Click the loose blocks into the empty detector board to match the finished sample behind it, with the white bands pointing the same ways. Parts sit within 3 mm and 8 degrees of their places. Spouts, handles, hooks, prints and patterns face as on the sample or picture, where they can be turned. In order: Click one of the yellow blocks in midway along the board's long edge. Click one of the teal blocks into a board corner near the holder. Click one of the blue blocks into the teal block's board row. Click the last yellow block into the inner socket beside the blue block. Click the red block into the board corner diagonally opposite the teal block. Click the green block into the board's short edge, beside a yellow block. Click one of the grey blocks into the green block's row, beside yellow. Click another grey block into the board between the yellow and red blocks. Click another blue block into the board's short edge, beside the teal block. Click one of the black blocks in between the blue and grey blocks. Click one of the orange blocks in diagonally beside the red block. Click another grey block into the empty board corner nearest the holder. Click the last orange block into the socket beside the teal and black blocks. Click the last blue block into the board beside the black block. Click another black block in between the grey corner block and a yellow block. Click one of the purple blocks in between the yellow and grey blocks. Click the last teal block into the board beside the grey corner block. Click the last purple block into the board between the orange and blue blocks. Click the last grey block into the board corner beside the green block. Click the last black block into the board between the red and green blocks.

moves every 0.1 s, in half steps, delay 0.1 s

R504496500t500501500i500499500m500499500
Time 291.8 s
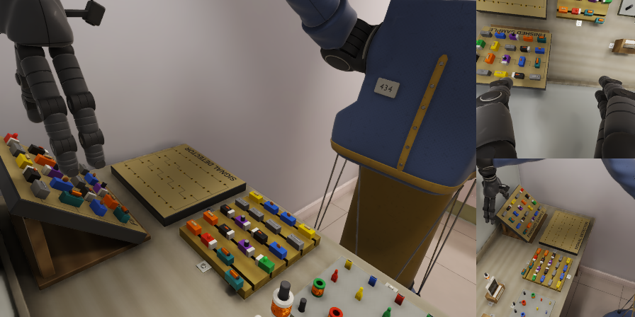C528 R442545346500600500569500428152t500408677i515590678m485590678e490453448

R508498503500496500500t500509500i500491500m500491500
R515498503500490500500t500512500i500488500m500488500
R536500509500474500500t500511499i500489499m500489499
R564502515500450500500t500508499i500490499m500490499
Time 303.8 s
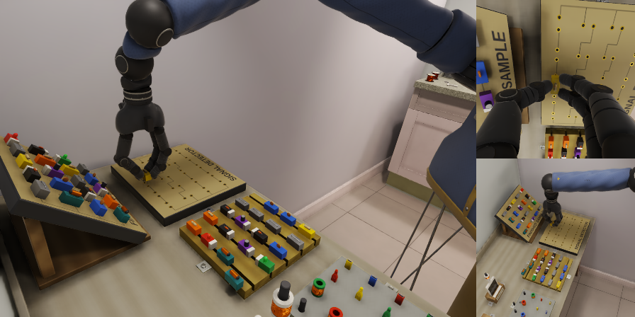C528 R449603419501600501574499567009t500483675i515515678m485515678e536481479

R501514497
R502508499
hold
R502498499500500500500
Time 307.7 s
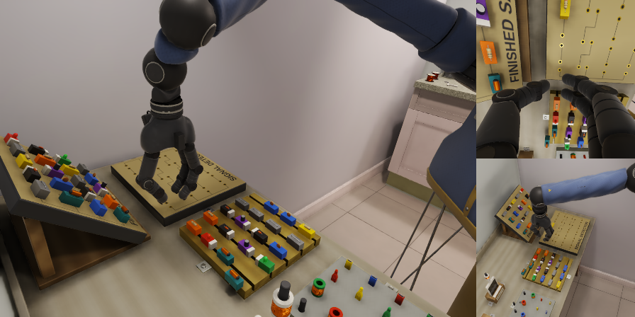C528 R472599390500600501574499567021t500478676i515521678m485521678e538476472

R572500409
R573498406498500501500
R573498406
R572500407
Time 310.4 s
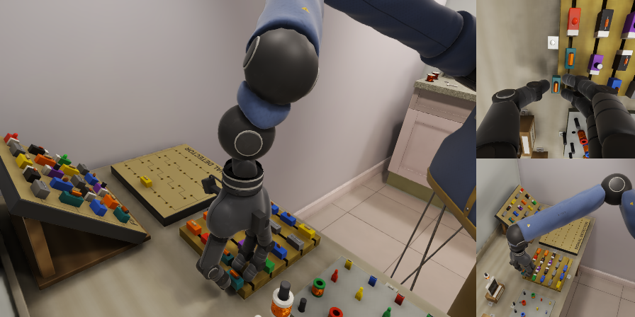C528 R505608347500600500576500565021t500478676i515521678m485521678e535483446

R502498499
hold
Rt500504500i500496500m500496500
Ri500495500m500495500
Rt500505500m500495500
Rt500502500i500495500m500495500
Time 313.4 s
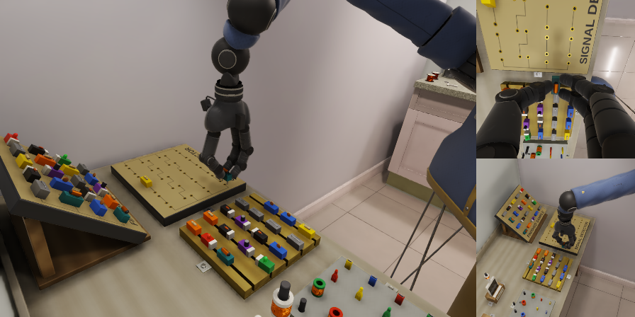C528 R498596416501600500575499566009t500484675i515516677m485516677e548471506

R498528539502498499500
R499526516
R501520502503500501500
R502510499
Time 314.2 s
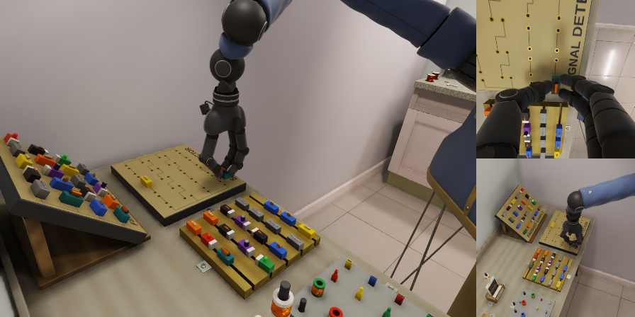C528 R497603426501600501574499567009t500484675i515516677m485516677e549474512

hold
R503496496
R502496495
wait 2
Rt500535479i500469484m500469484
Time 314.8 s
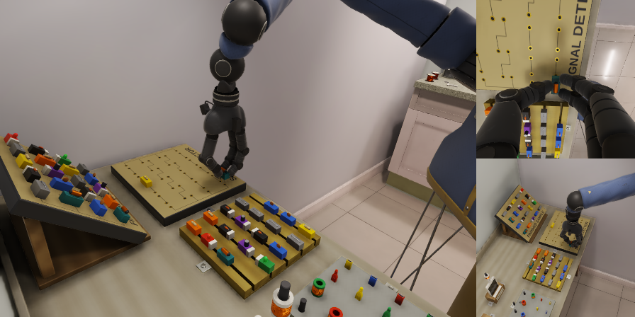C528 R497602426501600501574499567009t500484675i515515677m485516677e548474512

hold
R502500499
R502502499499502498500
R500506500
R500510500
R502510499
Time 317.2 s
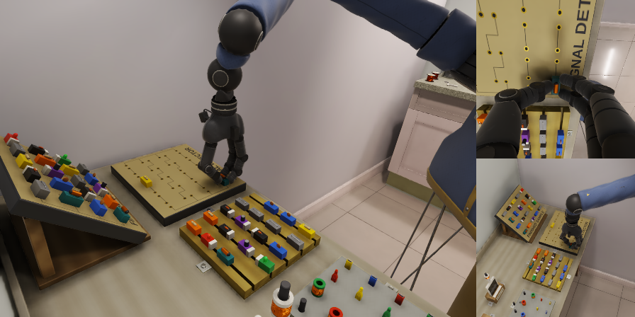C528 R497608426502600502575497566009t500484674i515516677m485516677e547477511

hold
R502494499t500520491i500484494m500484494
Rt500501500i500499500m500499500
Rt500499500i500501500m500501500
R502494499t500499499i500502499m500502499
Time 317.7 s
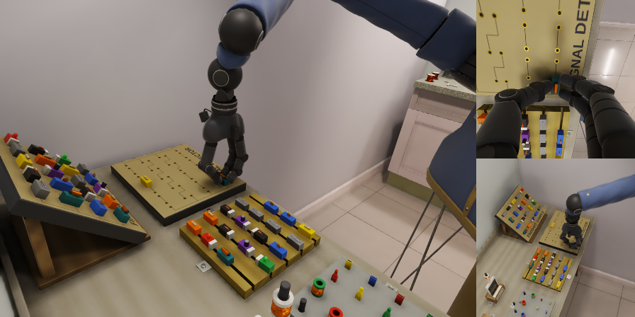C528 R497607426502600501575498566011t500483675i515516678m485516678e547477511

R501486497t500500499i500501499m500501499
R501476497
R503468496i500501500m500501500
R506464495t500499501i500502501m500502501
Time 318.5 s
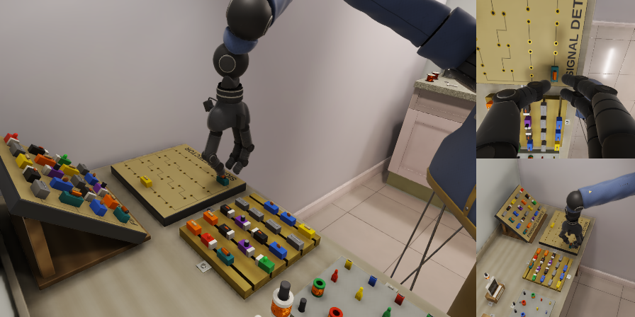C528 R500599423502600501575498566018t500479676i515520678m485520678e549473511

R582498424m500501500e489498470
R586500422498498501500e486500464
R584500423
R582500422498498501500
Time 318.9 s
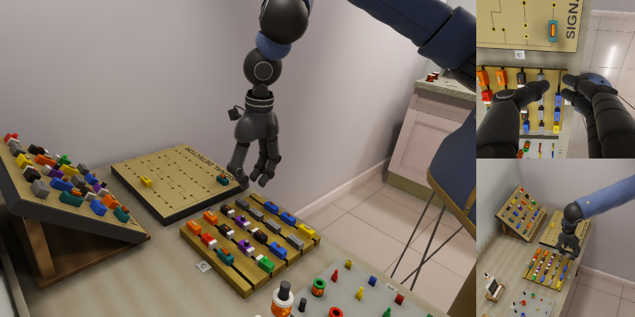C528 R517599408501600501575499567021t500477677i515521678m485521678e547470504

R574506430
R565508442
R541508461
R521506480
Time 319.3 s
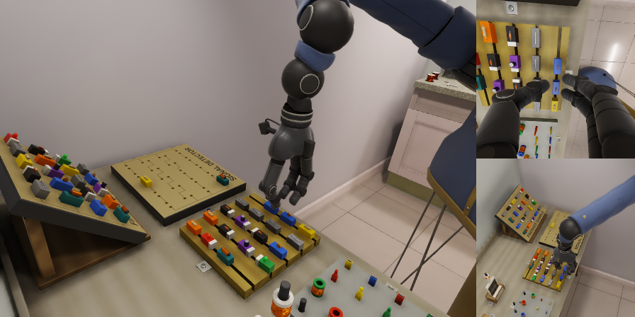C528 R533600393500600500574500567021t500477677i515521678m485521678e544471493

R509502491
hold
R502498499
Re502498504
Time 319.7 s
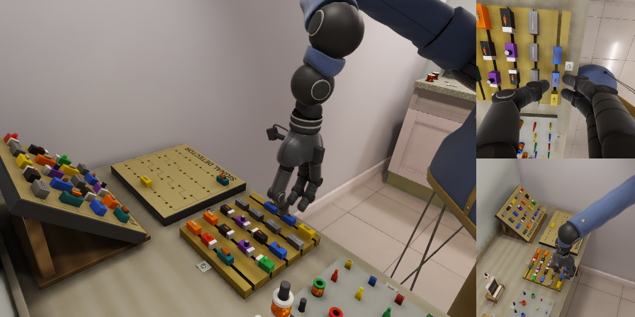C528 R536601391500600500574500567021t500477677i515521678m485521678e543472491

hold
R501498497
R501500497
R501506497
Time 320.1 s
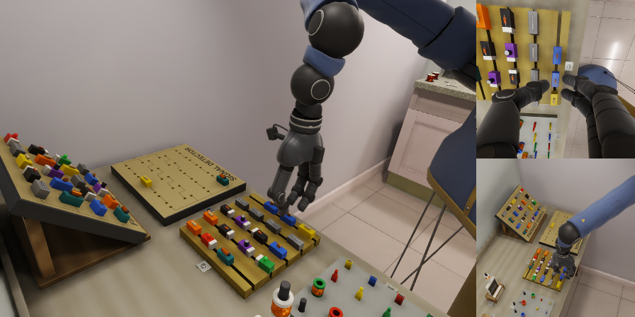C528 R536601391500600500574500567021t500477677i515521678m485521678e543471491

R501512497
R501520497
R502526499
R502522499499502503500
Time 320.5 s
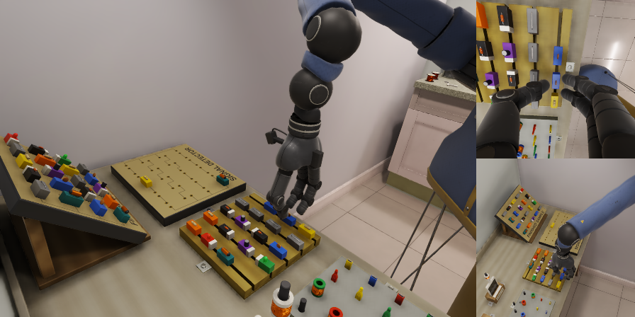C528 R535604391500600500574500567021t500477677i515521678m485521678e542473490

R502516499
R502506499500500500500
R501500497
hold
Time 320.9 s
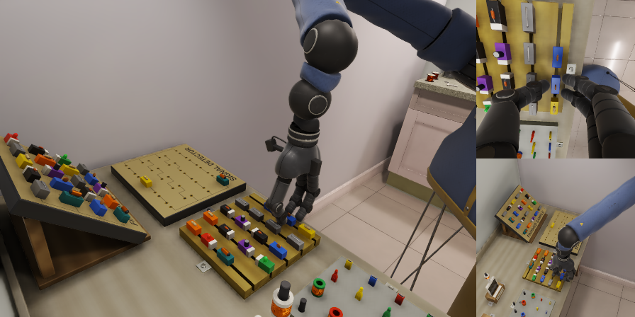C528 R535608391500600499574501567021t500477677i515521678m485521678e540476490

hold
Rt500504500i500497500m500496500
Rt500505500i500496500m500495500
Rt500505500i500496500
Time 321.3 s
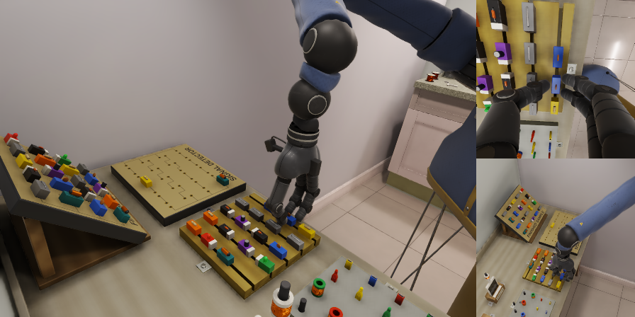C528 R535608391500600499574501567018t500479677i515519678m485519678e540476490

Rt500505500i500496500m500495500
Rt500507497i500496498m500495498
Rt500522489i500484493m500483493
Rt500535480i500473487m500472486
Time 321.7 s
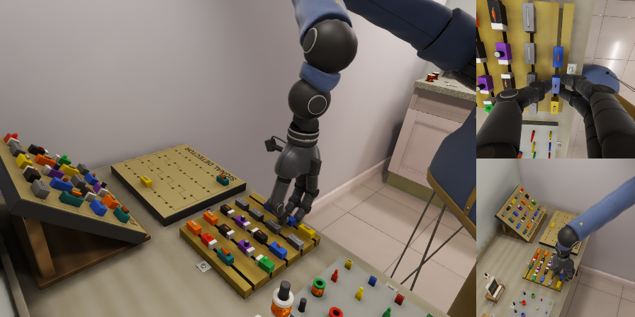C528 R535608391500600499574501567012t500483676i515517678m485517678e540476490

Rt500538477i500469485m500469484
R502496499m500468483
R502486499m500468484
R501474497i500469485
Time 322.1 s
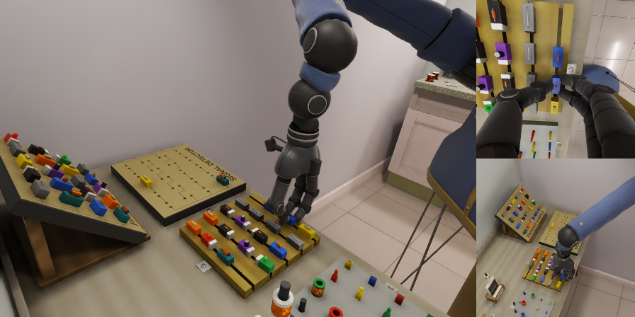C528 R535608391500600499574501567009t500485675i515516677m485516678e540476490

R501460497
R500452500e518470509
R487452514
R473458530
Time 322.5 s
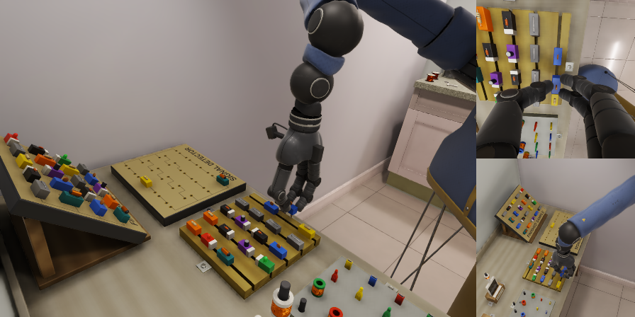C528 R535599391500600499574501567009t500485675i515516677m485516678e543471491

R447474554
R426490574
R412498588502500499500e518506561
R411498590e518504553
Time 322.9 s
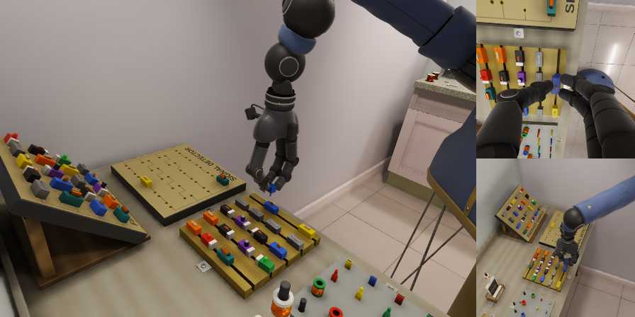C528 R521595405500600499574500567009t500485675i515516677m485516678e548469502

R410498591e517508550
R410498591e514510545
R408498592e512510537
R410496591503500501500e508510529
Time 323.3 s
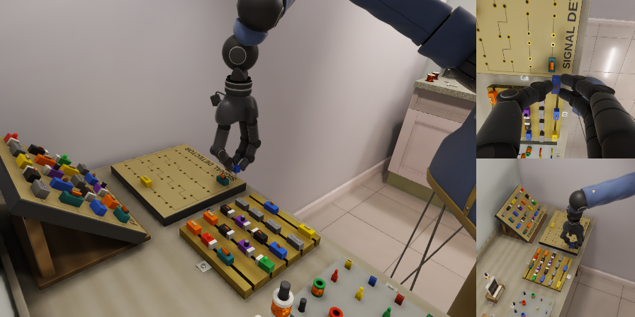C528 R501595425501600499574500567009t500485675i515516677m485516678e551470513

R410496591e504512521
R410498591e501512515
R415504584e495516507
R422508576e491518500
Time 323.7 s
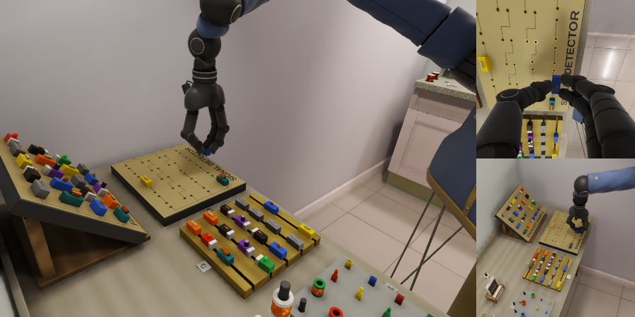C528 R481595445502600500574499567009t500485675i515516677m485516678e553472519

R445520555503500501500
R469528532
R488526511501500502500
R498518501
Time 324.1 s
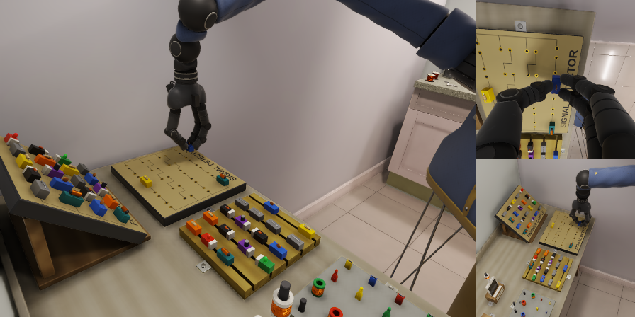C528 R470600456502600500574498567009t500485675i515516677m485516678e551476519

R503508496
hold
R503498496
hold
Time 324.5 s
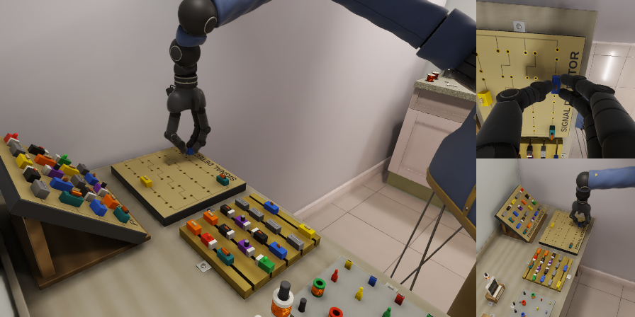C528 R470602456501600501574499567009t500485675i515516677m485516678e551477519

hold
R501500497502500499500
R498504496504498498500
R500510496504498498500
R501512497502500499500
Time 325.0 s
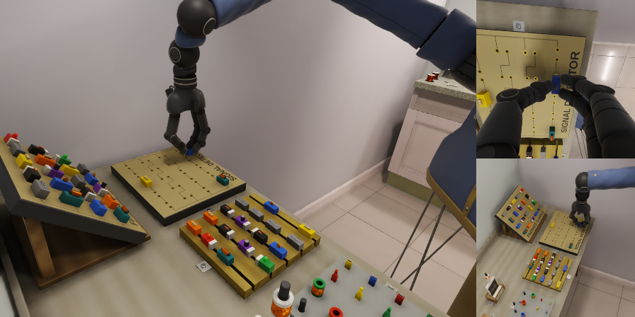C528 R469603456502600502574497567009t500485675i515516677m485516678e550478518

hold
R502500499
hold
hold
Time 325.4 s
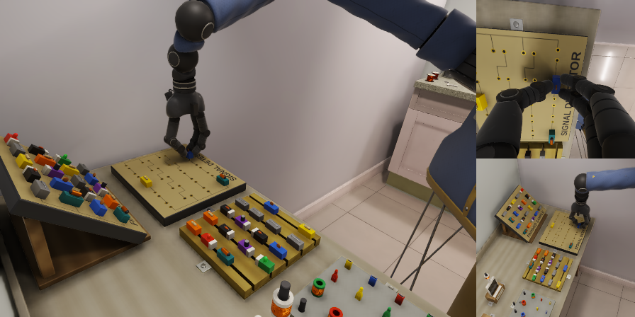C528 R470605456503600502574496567009t500485675i515516677m485516678e549479517

R501508497
R502518499
R502522499t500535478i500469484m500468483
R504524500
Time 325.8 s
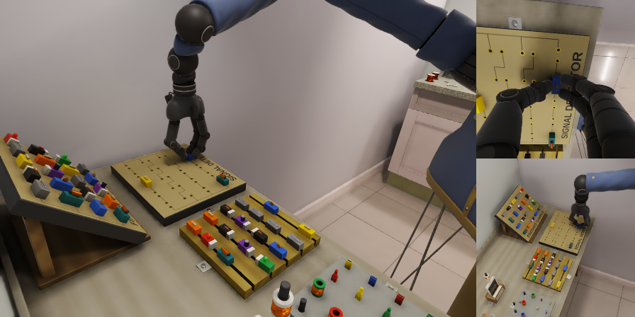C528 R470607456503600502574496567009t500485675i515517677m485516678e548480517

R504528500
R504532500t500536478i500470486m500469485
R504532500
R504530500
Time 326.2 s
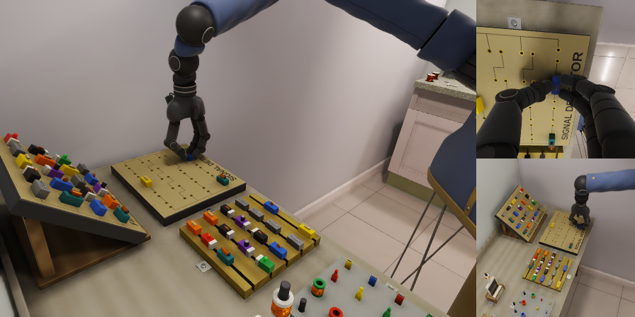C528 R470608456502600502574497567009t500485674i515516676m485516677e548481517

R503518501
R502506499
R502498499
R501494497
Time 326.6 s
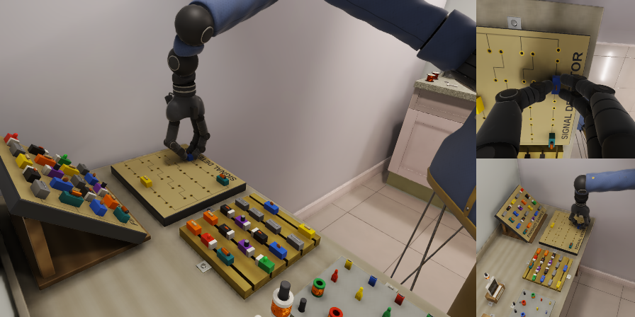C528 R470608456503600502574496567009t500485674i515516677m485516677e548481517

R501494497
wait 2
Rt500520491i500484494m500483494
Rt500501500i500499500m500499500
Rt500499500i500501500m500501500
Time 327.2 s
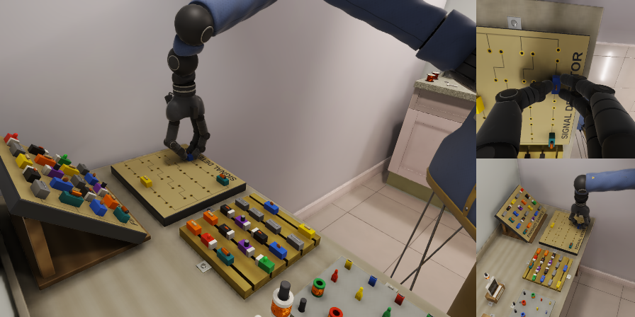C528 R470607456503600503574496567009t500485675i515517677m485516677e548480517

R501494497t500498500i500502500m500502500
R502486499t500499499m500501499
R502476499
R503468496e504484494
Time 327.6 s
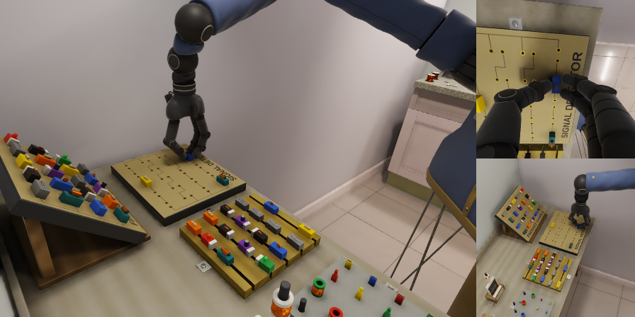C528 R469606456503600502574496567015t500482675i515519678m485519678e549480517

R506464495t500498501i500501500m500502500
R518468482t500497501
R533480467t500496501i500502500
R553490446t500497501m500501501
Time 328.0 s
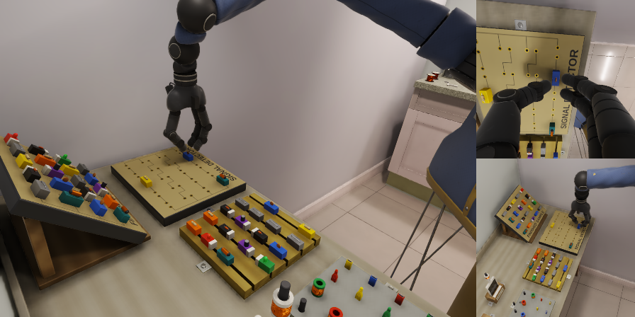C528 R471600454502600502574497567017t500480675i515520678m485520677e551475517

R571494428
R581496418498500501500
R582496415e496496488
R582498415e494492479
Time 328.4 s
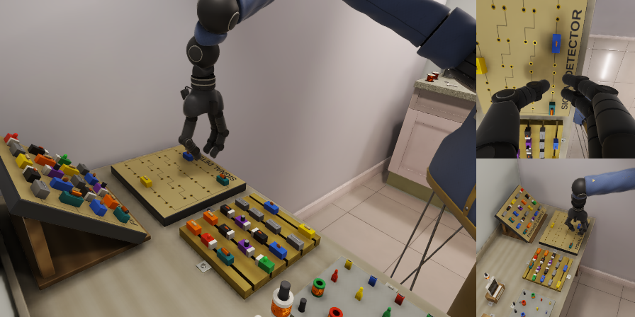C528 R485599440502600502574497567021t500478676i515521678m485521678e551474517

R583500412
R583500412
R582498415497500499500
R582498415
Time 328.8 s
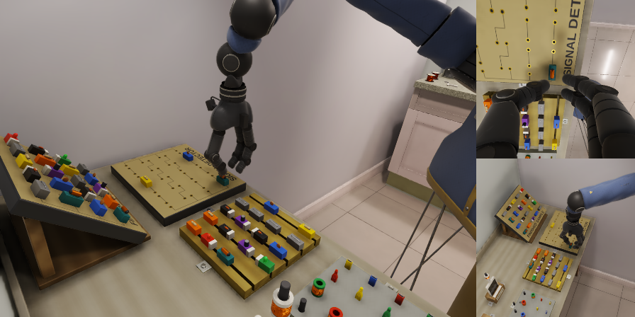C528 R503599422501600502574498567021t500478676i515521678m485521678e549472511

R584498414e483500459
R584498414498500501500e483496450
R583498412e483498446
R584500414e482502442
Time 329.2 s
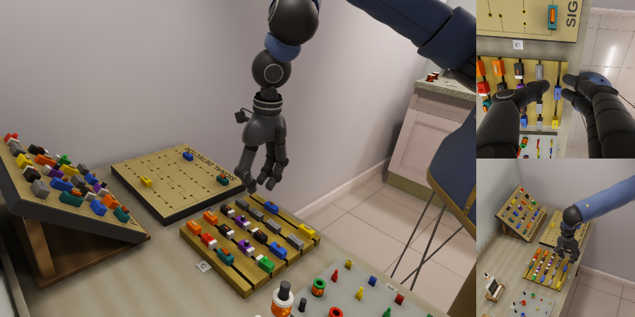C528 R521599404500600501574499567021t500478676i515521678m485521678e546471501

R581502418e481506440
R573504424497500499500e482508442
R562508437e483510450
R542508458
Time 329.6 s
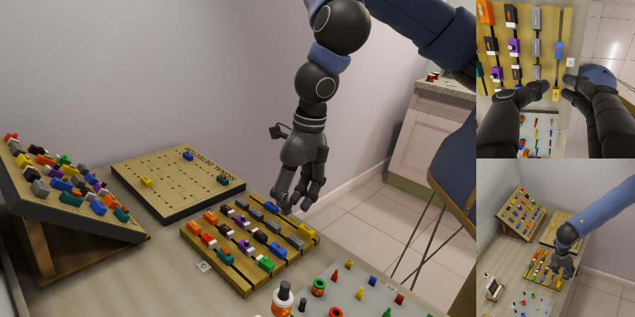C528 R538600387500600500574500567021t500478676i515521678m485521678e543470487

R523508479
hold
R503498496
hold
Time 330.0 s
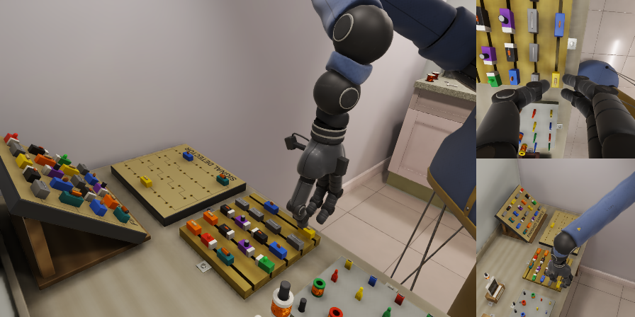C528 R544601381500600500574500567021t500478676i515521678m485521678e541472482

R501498497
hold
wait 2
R502500499
hold
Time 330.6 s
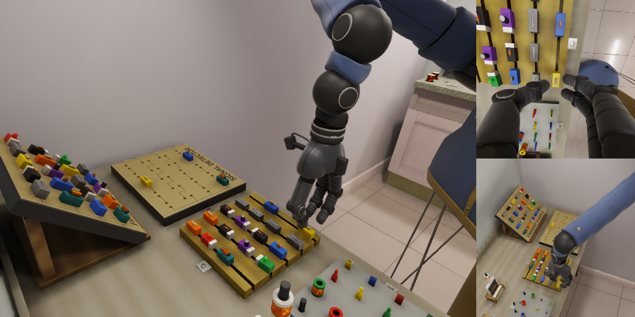C528 R544601381500600499574500567021t500478676i515521678m485521678e541472482

hold
hold
R502504499501500502500
R502512499
R502520499
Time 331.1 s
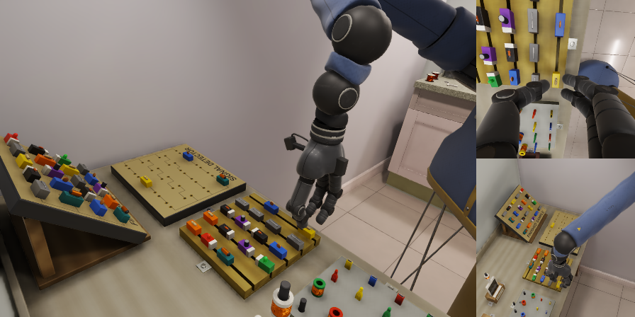C528 R544602381500600499574500567021t500478676i515521678m485521678e541472481

R501524497
R501522497
R502514499
R502506499
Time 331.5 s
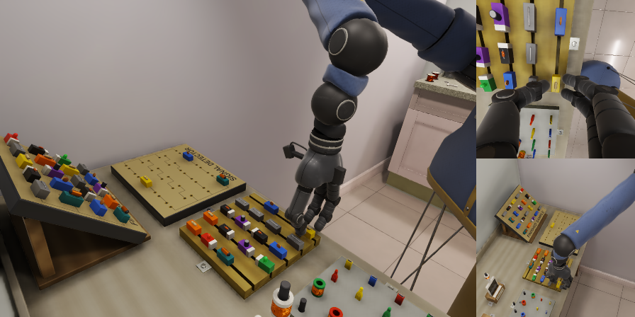C528 R544607381500600500574500567021t500478676i515521678m485521678e539475480

hold
hold
Rt500504500i500497500m500495500
Ri500496500
Rt500505500i500496500m500494500
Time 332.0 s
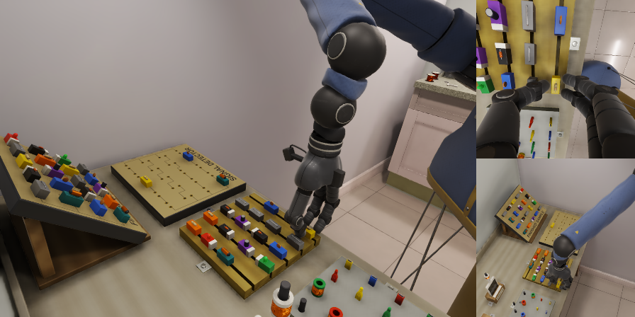C528 R544608381500600500574501567020t500478676i515521678m485520678e539476480

Rt500505500i500496500m500494499
Rt500501500i500501500m500499499
Rt500514494i500489496m500488495
Rt500529484i500477490m500477489
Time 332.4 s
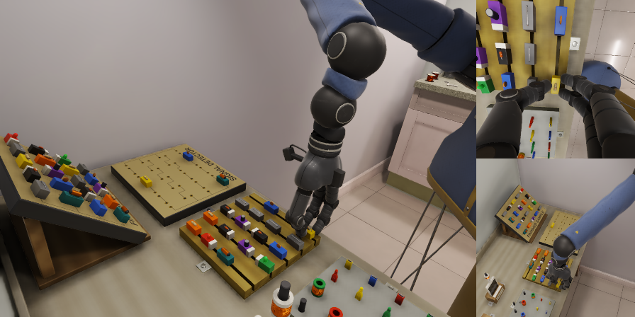C528 R544608381500600500574501567013t500482677i515518678m485516679e539476480

Rt500539475i500469484m500468483
Rt500537477i500470485m500469484
R504486498i500469485m500468484
R504474498
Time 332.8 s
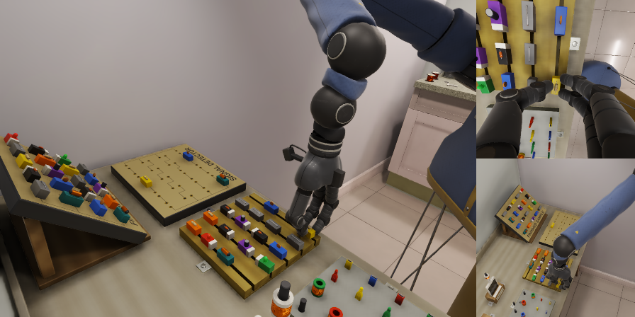C528 R544608381500600500574501567009t500485675i515517677m485515678e539476480

R501460497500502500500
R498452501e516470514
R486452512500506500500
R468458525500514500500
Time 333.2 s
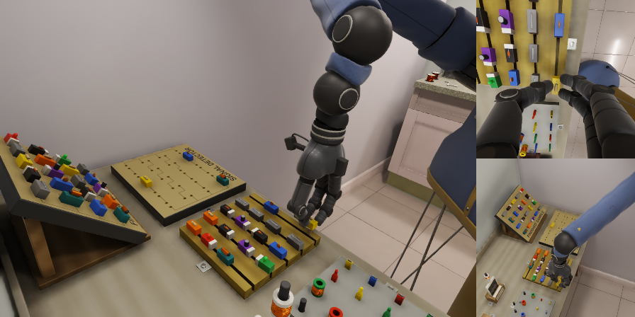C528 R544600382500600499575501567009t500485675i515516677m485515678e541471482

R441476546500530500500
R417490565500542500500
R402498577499550498500e511520569
R400498581501556497500e510518564
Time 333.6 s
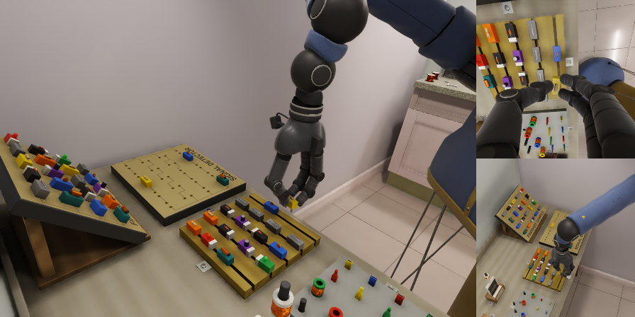C528 R531595391500600499586501550009t500485675i515516677m485515678e544470494

R402498580502556499500e509522556
R399496579501556502500e509522552
R397498580501556502500
R400496581503554501500
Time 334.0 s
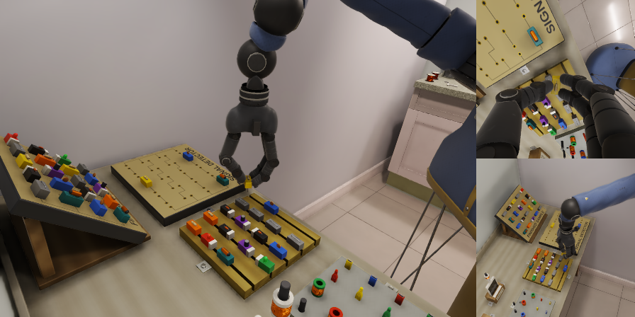C528 R509595409501600498599499510009t500485675i515516677m485515678e547474507

R398498582503556501500
R399498579501556502500e505504513
R399498579501556502500e504490500
R399494579503556501500e496504497
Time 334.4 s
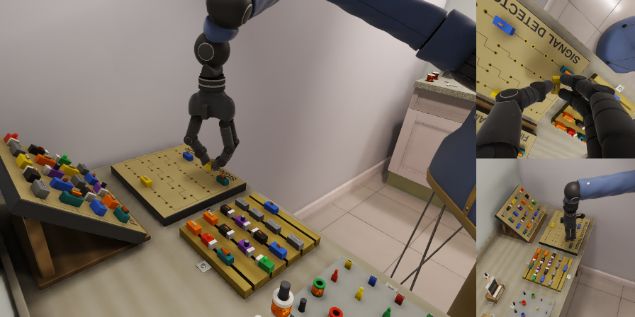C528 R486595427502600498595498469009t500485675i515516677m485515678e547478513

R403500574503554501500e487524497
R413510567501550502500e482536496
R439522547501538502500e485534497
R463528528503524501500e486532494
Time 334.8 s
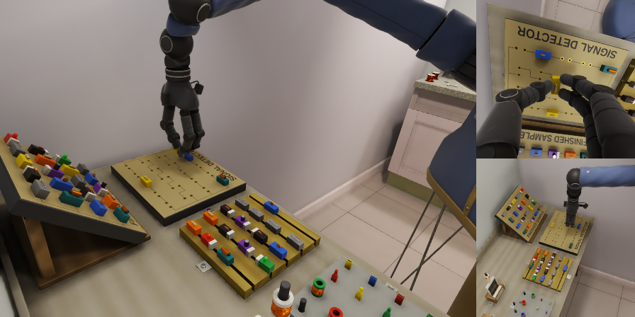C528 R465596443502600498575497434009t500485675i515516677m485515678e546481513

R487524509504510503500
R497518499
R503508496501500502500
hold
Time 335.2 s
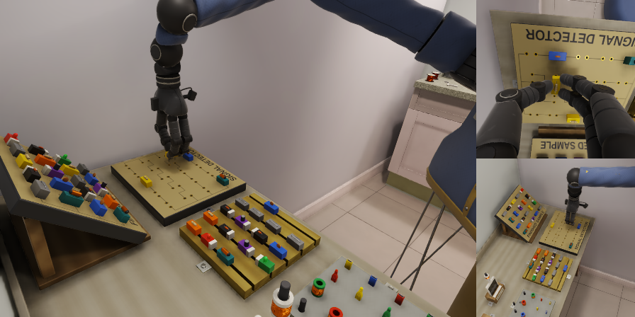C528 R460602448501600499567498426009t500485675i515516677m485515678e544485512

hold
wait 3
R503496496
hold
hold
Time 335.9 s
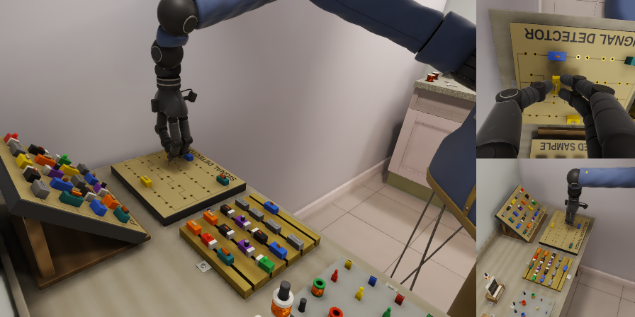C528 R460602447501600499567498426009t500485675i515516677m485515678e544486513

R502496499
Rt500536479i500469484
R502498499500498500500
R500502500500496500500
R500506500500496500500
R502512499
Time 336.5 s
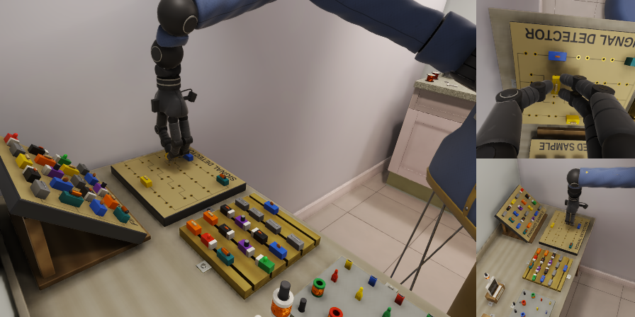C528 R460603448501600499568498427009t500485675i515516677m485515678e544486513

R504510498500498500500
hold
R502498499
hold
